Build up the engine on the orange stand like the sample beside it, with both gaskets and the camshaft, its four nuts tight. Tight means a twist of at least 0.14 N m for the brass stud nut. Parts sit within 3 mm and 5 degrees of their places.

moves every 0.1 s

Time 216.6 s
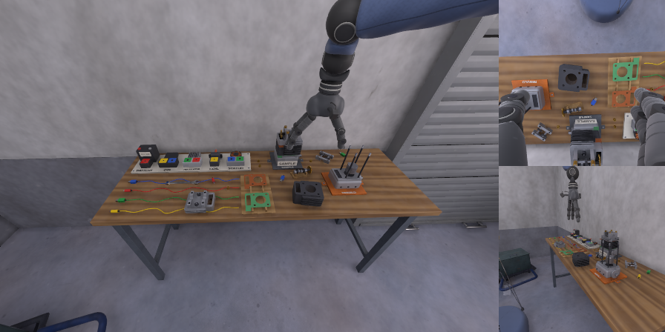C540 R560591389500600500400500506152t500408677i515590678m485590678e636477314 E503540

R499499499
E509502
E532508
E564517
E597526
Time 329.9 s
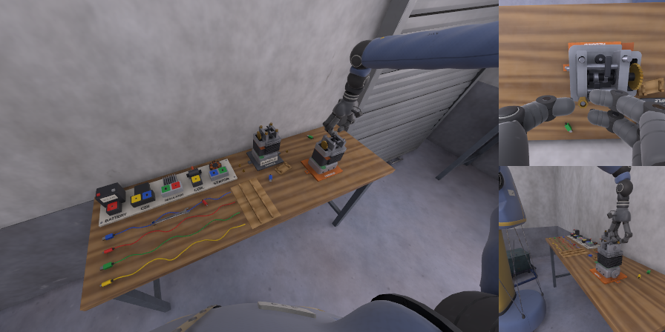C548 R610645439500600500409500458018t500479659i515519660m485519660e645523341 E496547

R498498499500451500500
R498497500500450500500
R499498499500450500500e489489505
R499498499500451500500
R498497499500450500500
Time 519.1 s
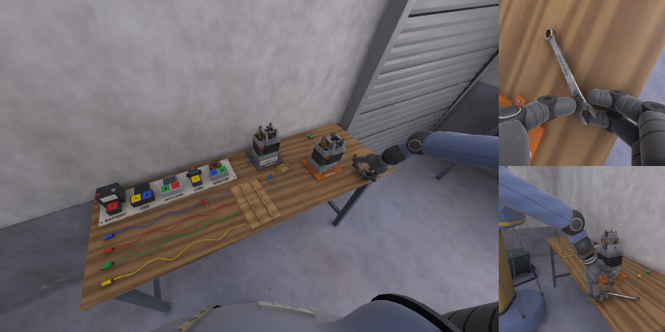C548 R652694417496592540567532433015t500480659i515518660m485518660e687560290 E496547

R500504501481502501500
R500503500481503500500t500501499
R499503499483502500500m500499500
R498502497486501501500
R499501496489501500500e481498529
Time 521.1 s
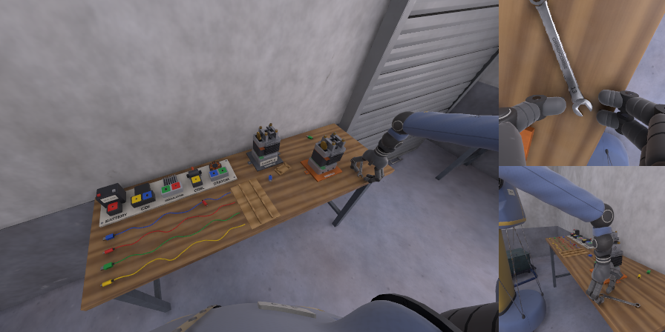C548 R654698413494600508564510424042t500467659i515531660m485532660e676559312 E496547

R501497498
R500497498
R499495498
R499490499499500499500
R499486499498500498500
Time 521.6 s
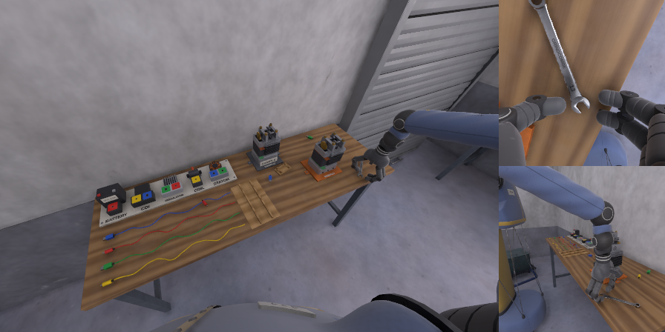C548 R654696413495600507564509424042t500467659i515531660m485532660e676558311 E496547

R498480500497500497500
R499477499495500497500
R499479500496500497500
R499485500497501498500
R499492498
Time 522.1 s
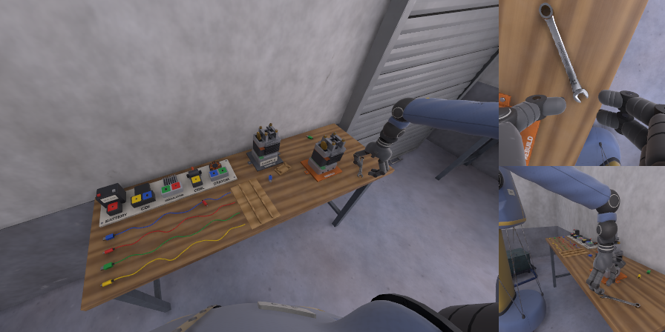C548 R654687413500600501564501423042t500467659i515531660m485532660e675554314 E496547

R499496499
hold
hold
R499495500500509499500t500505500i500496500m500496500
R499492501500519499500t500506500i500495500m500495500
R500494504500530500500i500495500m500495500
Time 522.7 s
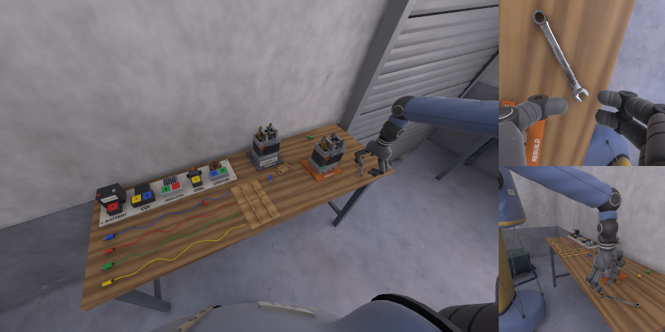C548 R654685413500600501553500415036t500470659i515529660m485529660e674554314 E496547

R502498507501540500500t500503500i500495500m500495500e496507509
R502501507500544499500t500502500i500496500m500496500
R502501507500544499500t500502500
R502502506500544500500t500499500i500499500m500499500
R502502506501544500500t500501498i500497499m500498499
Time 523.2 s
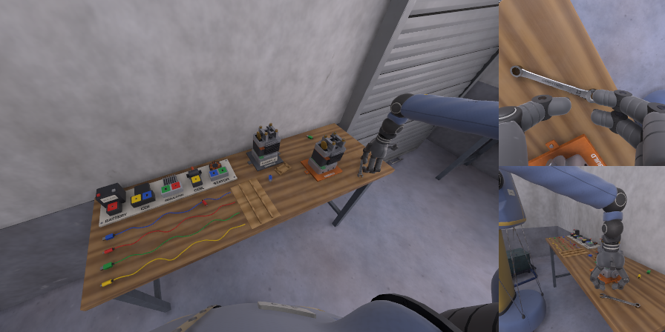C548 R656686417500600500474500403027t500474659i515523660m485524660e672558317 E496547

R501502506501545499500t500500499i500499500m500499500e494511507
R501503505500545499500t500503499i500497499m500497499e492510509
R501503506500544500500t500501500i500499500m500500501e492511509
R501504506501545500500t500501501i500501501e493511509
R501504505501544499500i500502501e494513506
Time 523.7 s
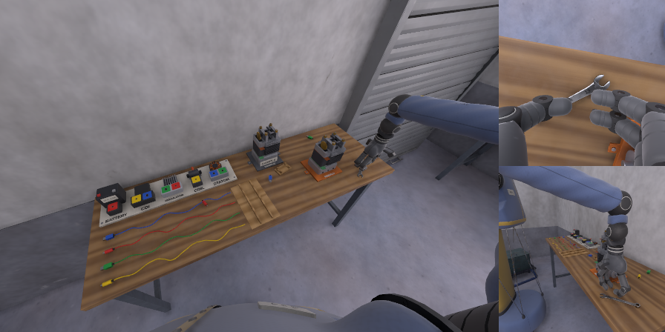C548 R657689421501600500410501457025t500475658i515521660m485523660e670563320 E496547

R502504505501544499500e493513508
R502505505500544500500i500501500e491515509
R501505504500542500500e492515506
R499506502501533500500e495513504
R499506500501522500500
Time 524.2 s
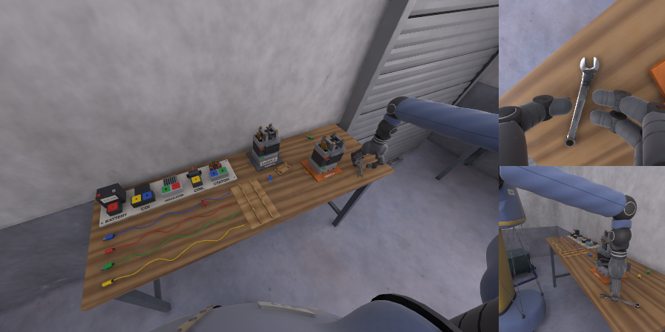C548 R658693424501600500405501532025t500475659i515523660m485523660e668569321 E496547

R500503499500511500500
hold
hold
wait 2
R499498499
R498500498501501500500
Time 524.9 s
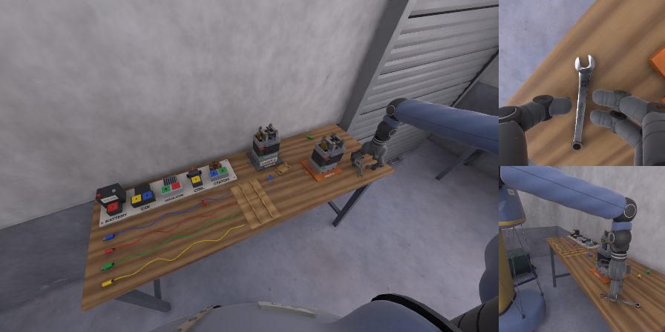C548 R658694424500600500409500541025t500475659i515523660m485523660e667571322 E496547

R498502497
R498503497500501500500
R498504499
R499504499
R499504498
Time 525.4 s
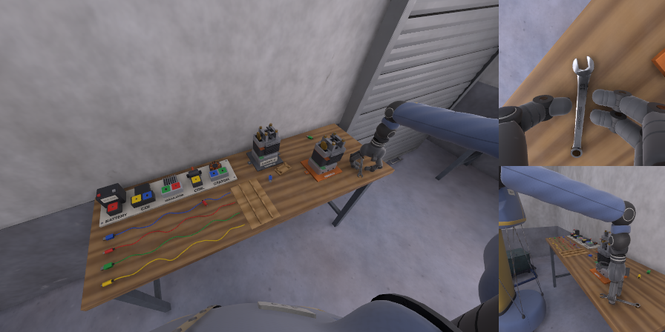C548 R658697423500600500409500542025t500475659i515523660m485523660e667572322 E496547

R499504498
R500503499
R500503499
R499503499
R499498499
hold
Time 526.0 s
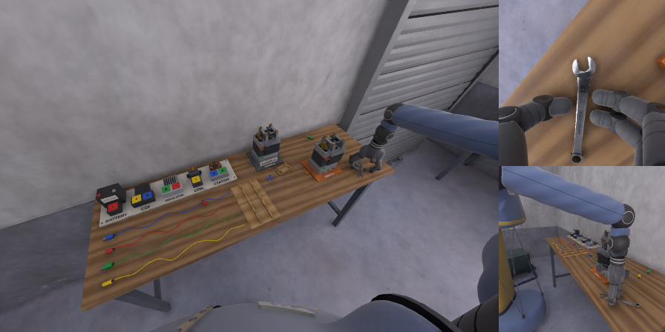C548 R658699423500600500409500542025t500475659i515523660m485523660e667573322 E496547

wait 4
Rt500503500i500498500m500498500
Rt500505500i500495500m500495500
Rt500505500
Rt500504500i500495500m500495500
Rt500503500i500495500m500495500
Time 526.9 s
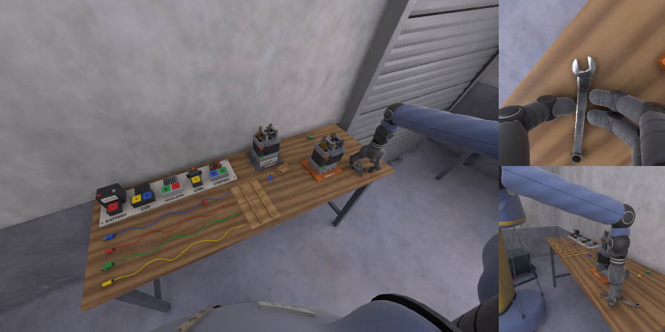C548 R658699423500600500409500542015t500480659i515518660m485518660e667573322 E496547

R499499499t500503500i500495500m500495500
Rt500503500i500495500m500495500
R499500499t500504500i500495500m500495500
Rt500499500i500501500m500495500
Rt500501499i500499499m500499499
R499500499t500502498i500498499
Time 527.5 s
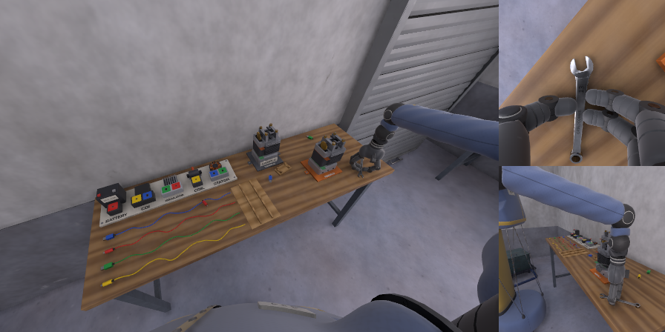C548 R658699424500600500409500542009t500482659i515514660m485512660e667573322 E496547

R500499498t500503498i500498499
Ri500497499m500498499
Rt500503499
R499499499
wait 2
R499494498
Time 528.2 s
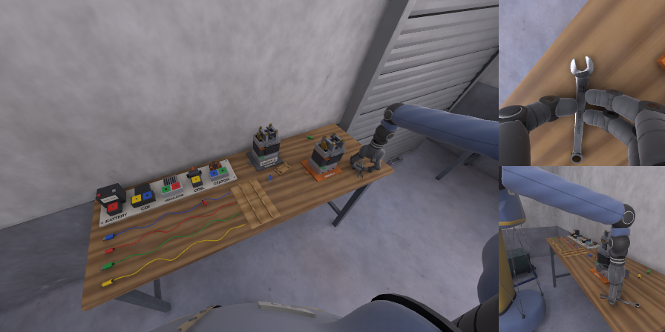C548 R658699424500600500409500543007t500483658i515513660m485513660e667573322 E496547

R500488497
R500483491
R499480483
R494479477
R488480475
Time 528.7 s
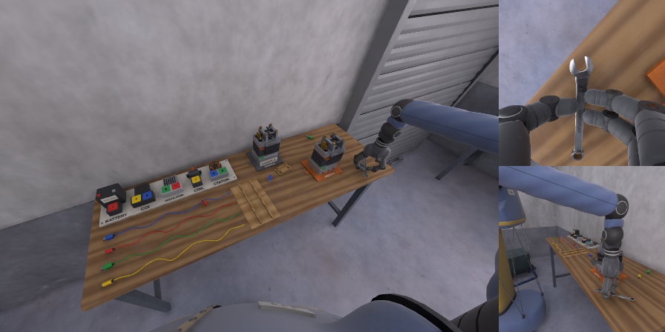C548 R656690416501600501409500543007t500483658i515513660m485512660e673569315 E496547

R479481472t500504499i500497499m500497499
R471482471
R463483470
R457485469t500504498i500496498m500496498e506495491
R452488470e503497495
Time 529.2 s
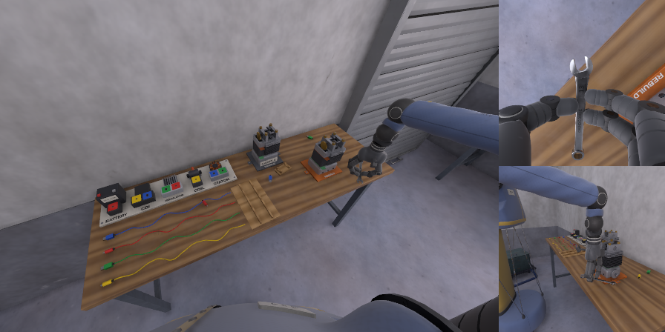C548 R638682400501600501409501543007t500484659i515513660m485513660e679566305 E496547

R447489470e501500498
R445492471e498500504
R444494473499497501500
R443494475499485501500
R442495476499472501500
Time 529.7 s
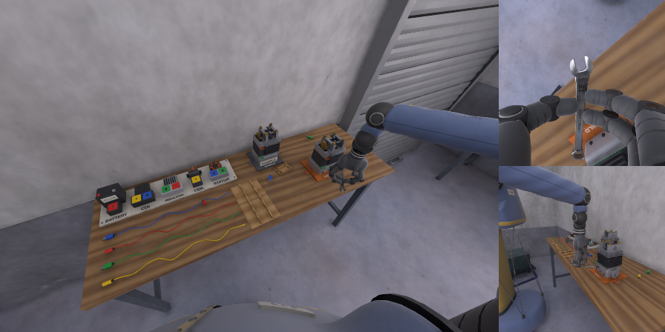C548 R609679385501600501404500528007t500484659i515513660m485513660e679565307 E496547

R441497477499465500500
R441498477499463500500e484505524
R442499479499463501500e482502526
R441500480499463501500
R440501481499463500500
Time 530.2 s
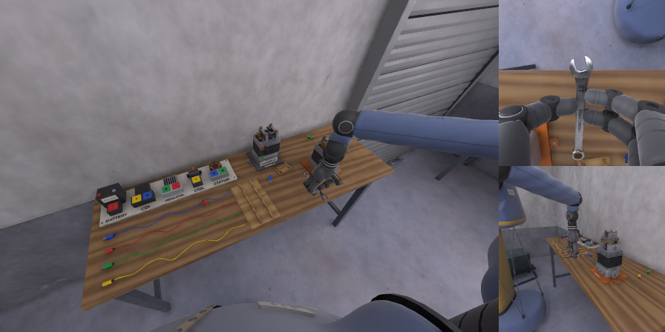C548 R580679375501600501406501465007t500484659i515513660m485513660e669568321 E496547

R442501483500464500500
R442501485500464501500e467502535
R443502486499465501500e461483541
R443503487499466500500e455466546
R443504488500466500500e451473543
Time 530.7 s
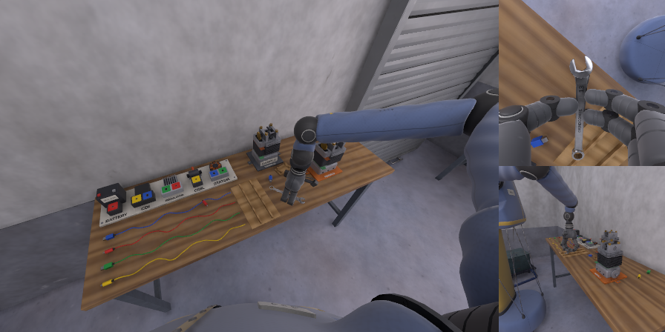C548 R545681366501600501456501410007t500484659i515513660m485513660e647562345 E496547

R443505491500465501500e450491536
R443507494499465501500e449503532
R445510497499466500500e450509529
R449510501500469501500e452507524
R457511505500473501500e461506518
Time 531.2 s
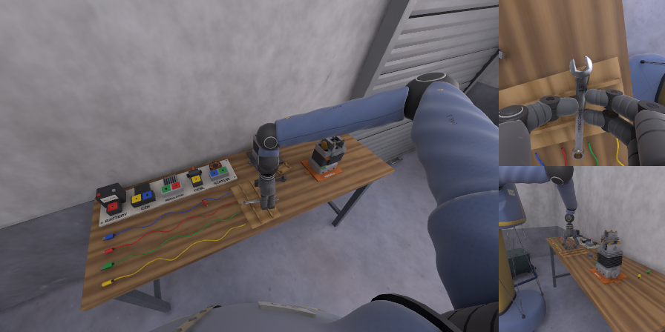C548 R516686364500600500518500402007t500484659i515513660m485513660e618561363 E496547

R465510509500477501500e468506513
R475510511500482501500e478507508
R484508512501487501500e486508504
R492508508501492500500e493507502
R497509502501496500500
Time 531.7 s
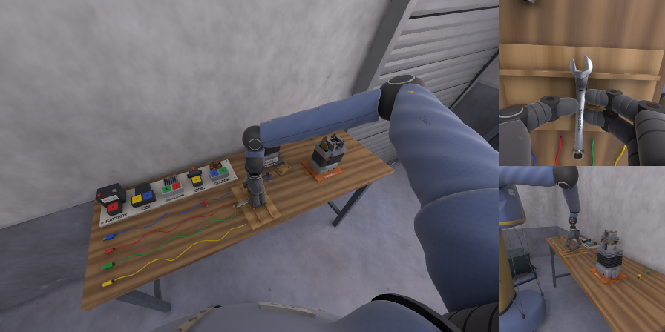C548 R506693370501600500544500410007t500484659i515513660m485513660e605564368 E496547

R499506500
R500501499
hold
hold
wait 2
R500499500499500500500
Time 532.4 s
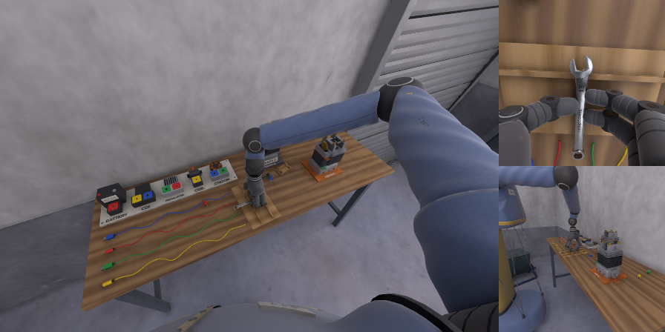C548 R506694370500600501544501410007t500484659i515513660m485513660e605566368 E496547

R500500500
R500502500
R500503499
R499503499
R499498499
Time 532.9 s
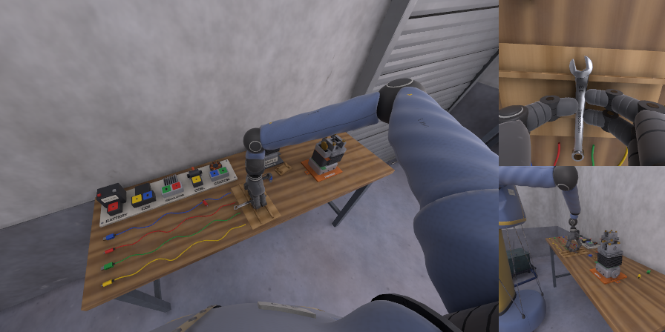C548 R507696370500600500544500410007t500484659i515513660m485512660e605567368 E496547

hold
hold
hold
hold
hold
R499499499t500503499i500498499m500497499
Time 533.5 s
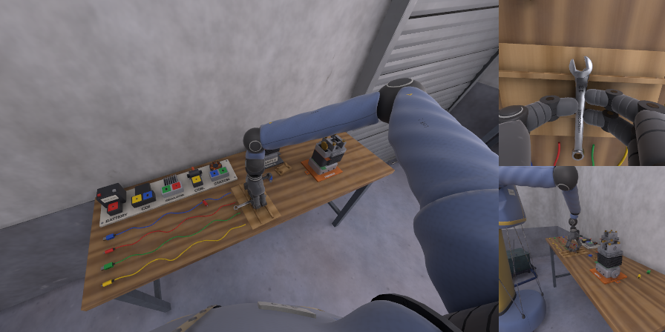C548 R507695370500600500544500410007t500483659i515513660m485512660e605566368 E496547

Rt500501500i500499500m500499500
Rt500499500i500501500m500501500
Rt500497500i500503500m500503500
Rt500495500i500504500m500505500
Rt500494500i500507500m500508500
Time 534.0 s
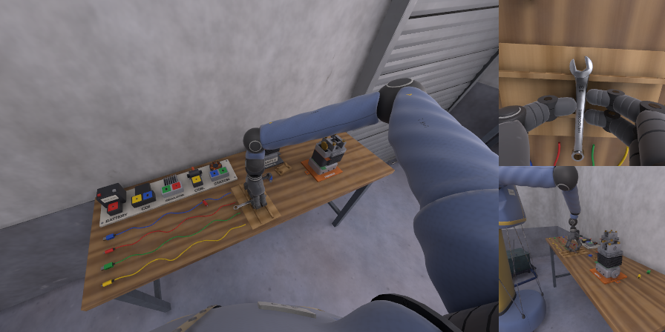C548 R507695370500600500544500410013t500480659i515516660m485516660e605567368 E496547

Rt500496500i500506500
hold
hold
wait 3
R500499500t500501500
R502498501
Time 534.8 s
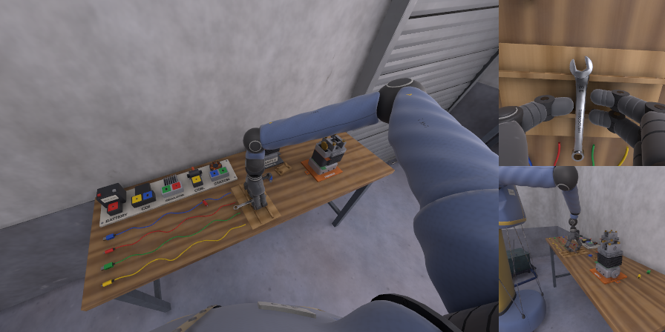C548 R507695370500600500544500410021t500477659i515521660m485521660e605566368 E496547

R504498501
R504499501
R501501500
R499503499
R499504499
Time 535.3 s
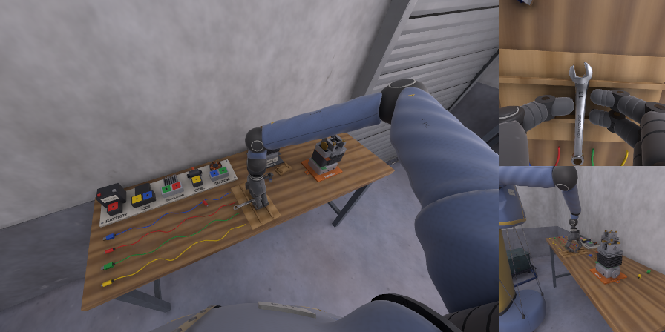C548 R508696371500600500544500410021t500478659i515521660m485521660e606567367 E496547

R499504499
R499503499
hold
hold
Rt500503500i500498500m500497500
Rt500505500i500495500m500495500
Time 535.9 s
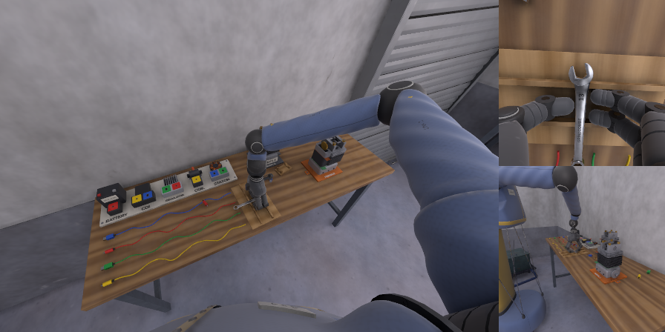C548 R508698371500600500544500410021t500478659i515521660m485521660e606568367 E496547

hold
Rt500504500i500495500m500495500
Rt500499500i500500499m500495500
Rt500500499i500499500m500499500
Rt500503497i500497498m500498498
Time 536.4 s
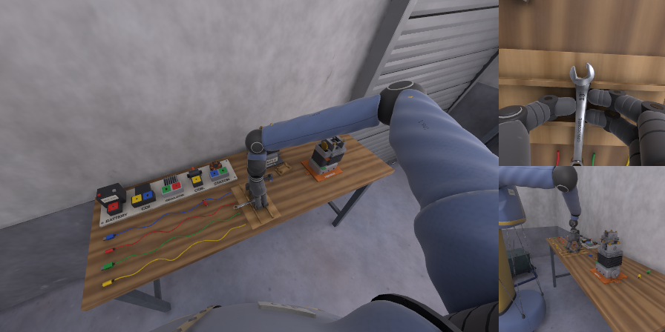C548 R508698371500600500544500410012t500481659i515517660m485515661e606568367 E496547

Rt500506496i500495498m500497497
Rt500507496i500494497m500496497
R499499499m500495498
hold
Ri500495498
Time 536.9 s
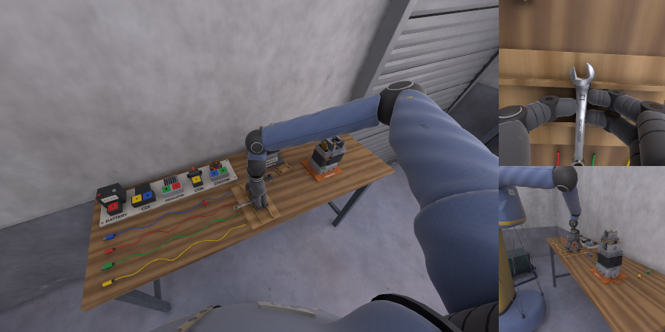C548 R508698371500600500544500410010t500483657i515516659m485515660e606568367 E496547

Rt500506498
hold
R499494499
R500488499
R503485497500502500500
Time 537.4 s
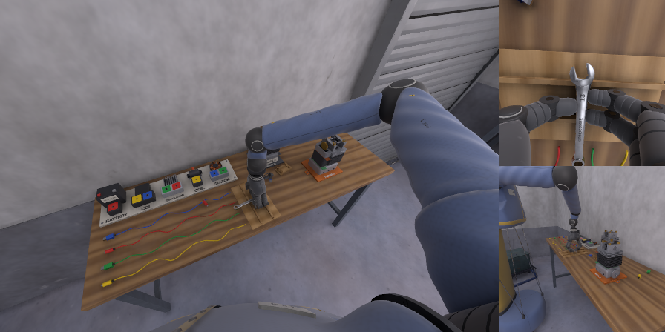C548 R508696371500600500544500410010t500483658i515516659m485515660e607567367 E496547

R508485496500505500500
R516482500500508500500
R525478507500512500500
R532474515500515500500m500494497e534483486
R538470523500518500500e535478484
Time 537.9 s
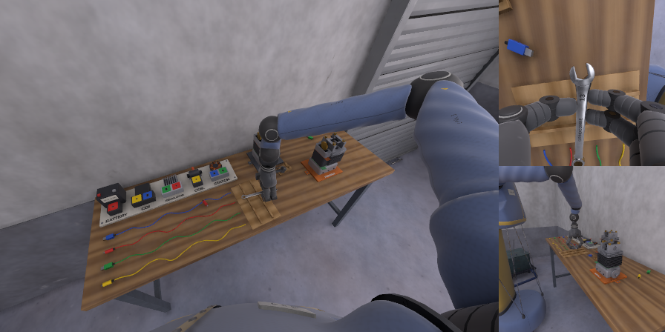C548 R522684375500600500523500403010t500483658i515516659m485515660e619560362 E496547

R540470528500520499500
R540471531500520499500
R539472532499520500500
R538472534500520500500
R538473534500520499500
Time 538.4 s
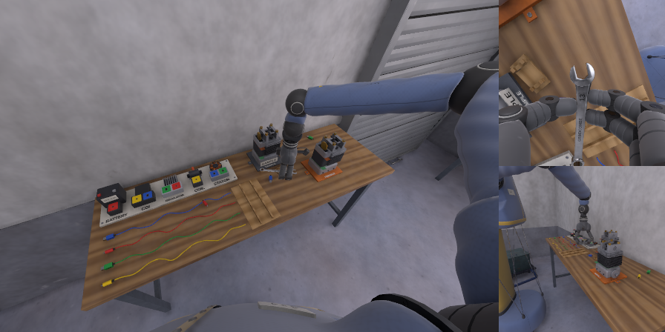C548 R544669394499600500484499401010t500483658i515516659m485515660e636551352 E496547

R537474534500520499500e516488488
R537474536501520499500e514487489
R537474537501520499500e511488491
R536475538501520499500e507488494
R535477537500519499500e501475497
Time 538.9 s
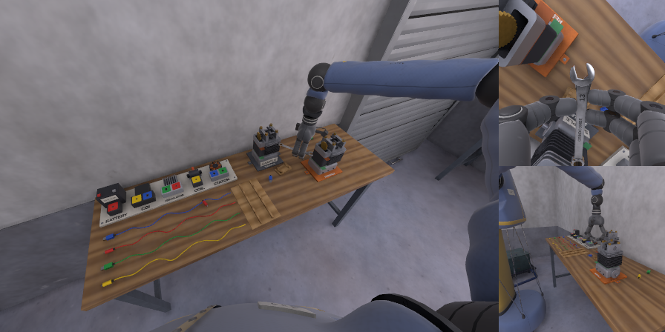C548 R563656412500600500451499413010t500483658i515516659m485515660e644543347 E496547

R533478538500519499500e491458501
R533477540501520499500e488463503
R532478541501519499500e490482504
R530482541501518499500e489495507
R523489536501516499500e486501510
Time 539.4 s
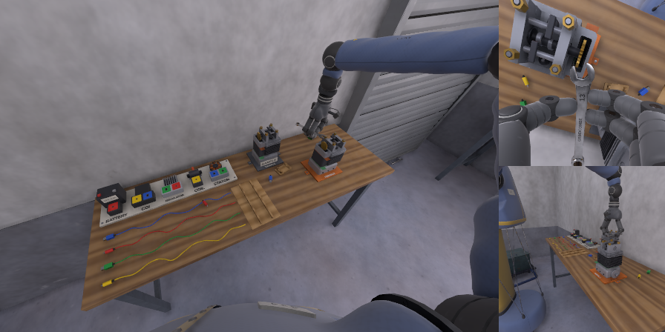C548 R582645437499600499421499438010t500483658i515516659m485515660e639529348 E496547

R514494530501512499500
R505499520501508499500
R499503510501504499500
R498503503
hold
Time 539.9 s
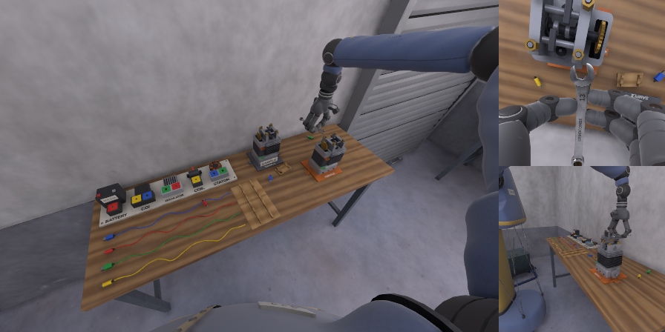C548 R585646445500600500415500447010t500483658i515516659m485515660e633530352 E496547

R499498499501500500500
hold
hold
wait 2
R499500498500501500500
R500501497500502500500
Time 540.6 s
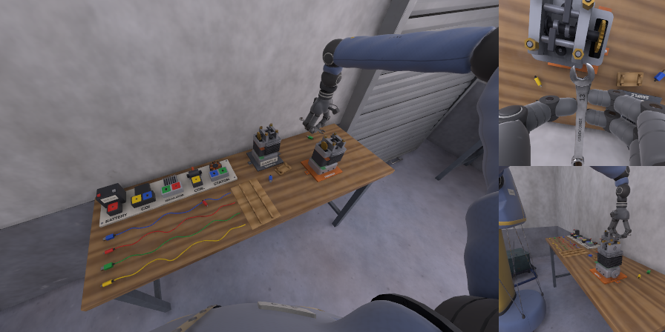C548 R585647445500600500415500447010t500483658i515516659m485515660e634530352 E496547

R500502498499502502500m500494496
R499503499498501503500
R500504499
R499504498
R499502498
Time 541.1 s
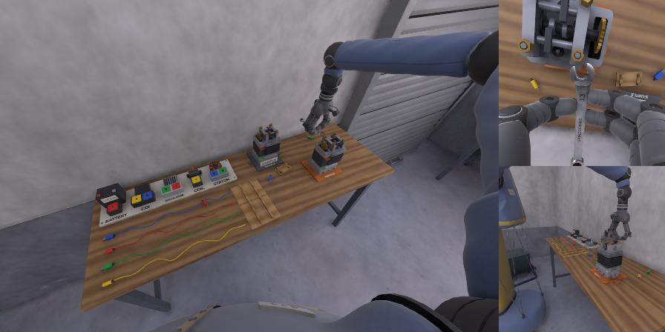C548 R585649445497600498414497449010t500483658i515516659m485515659e634533352 E496547

R499501498
R501500497
R502499497
hold
R500497497500499500500
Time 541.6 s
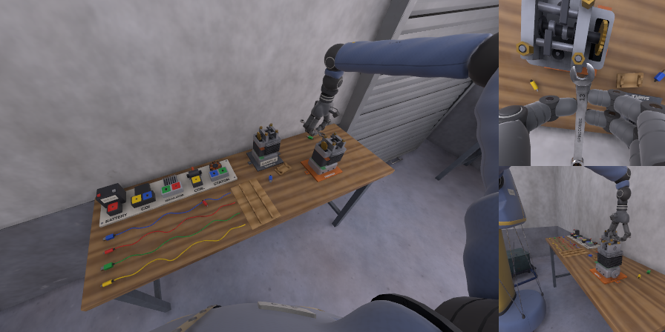C548 R586650444497600498414497449010t500483658i515516659m485515659e635533352 E496547

R498497496500498500500
R496498495500496500500
R496498494500493500500
R496498494500491500500
R495498494500489500500
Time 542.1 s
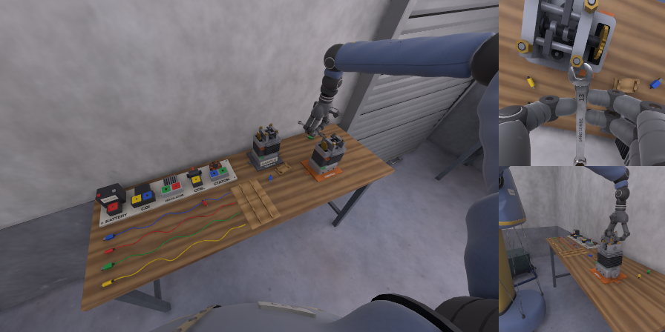C548 R585650442497600498420496440010t500483658i515515659m485515659e635532351 E496547

R495498494501488500500
R497498494501490500500
R500498495500494500500
R502498496500497500500
R503498497
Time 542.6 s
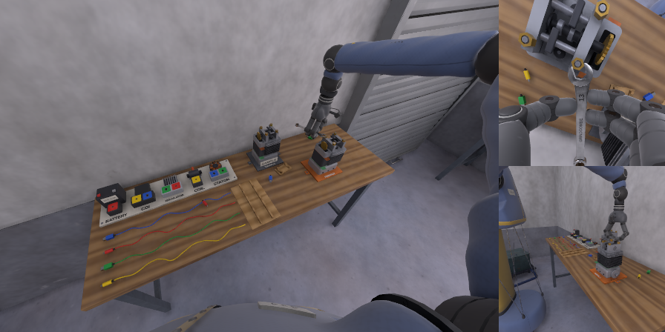C548 R584650440498600498430497429010t500483658i515515659m485515659e636531350 E496547

R504498497
R504498497
hold
R500498498
hold
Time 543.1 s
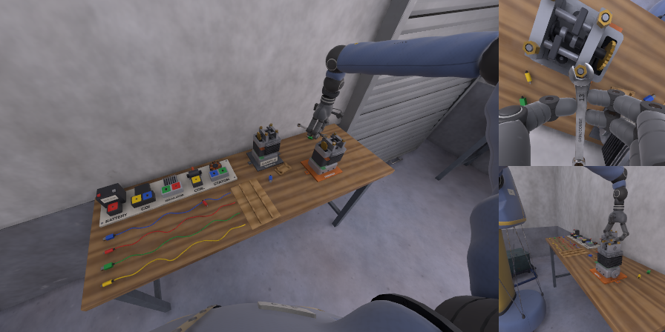C548 R586650440498600498430497428010t500483658i515515659m485515659e638531349 E496547

hold
R502498502500509500500e496502503
R505498504500517500500
R505497504500520500500
R506498504500521500500
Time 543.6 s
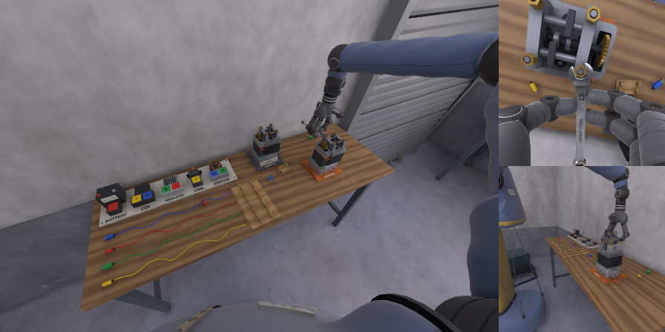C548 R588650442497600498415497448010t500483658i515515659m485515659e638532349 E496547

R507498504500521500500
R507498503500520499500
R507498502500520499500
R507498501501520500500
R508498501501520500500e502502499
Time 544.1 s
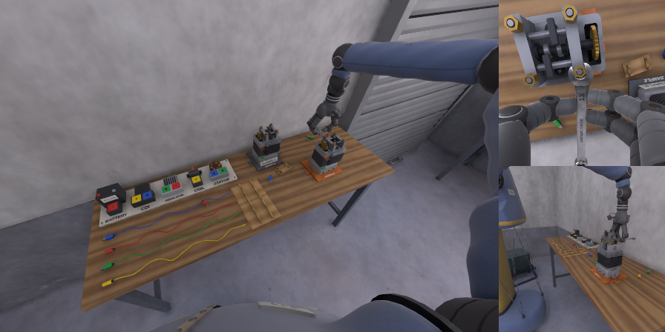C548 R593650444497600500401497484010t500483658i515515659m485516659e640536348 E496547

R508498500500519500500e497492501
R504498499500512500500
hold
R501498499
hold
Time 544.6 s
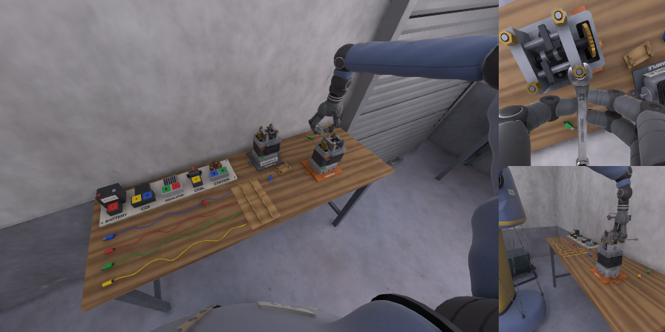C548 R594650444497600500400497498010t500483658i515515660m485516660e640533348 E496547

hold
R498498498500496500500
R497498498500492500500
R497498499500494500500
R497498500
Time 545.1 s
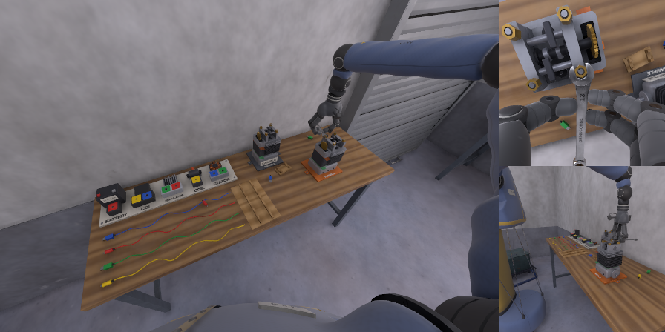C548 R593650444497600500400497491010t500483658i515515660m485515659e639533348 E496547

R497498502500499500500
R497498504
R496498505
R496498506
R496498507
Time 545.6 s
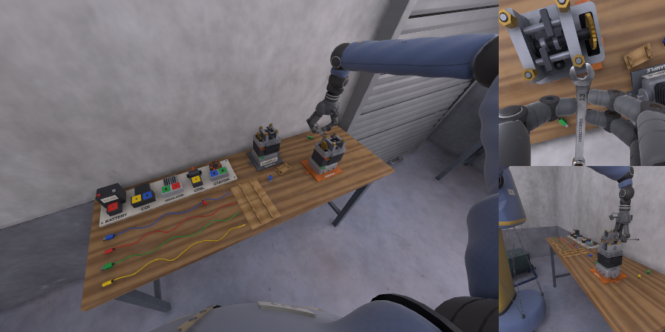C548 R592650447497600499401497490010t500483658i515515660m485515659e636533350 E496547

R496498506
R497498504
R498497502
R498497500
hold
hold
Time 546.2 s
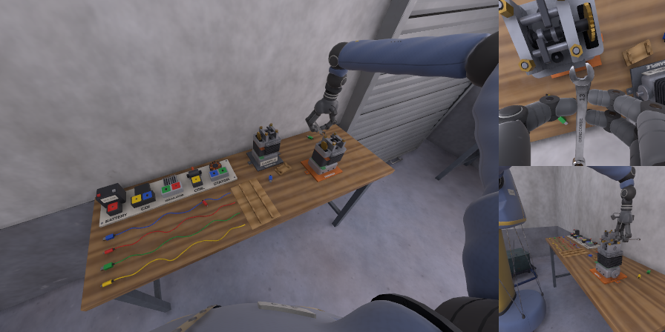C548 R591650449497600499401497490010t500483658i515515660m485515659e634533352 E496547

R499492499501501500500
R500485499501503500500
R505481496500509500500
R513483492500515500500e508495494
R525485488500524500500e516498489
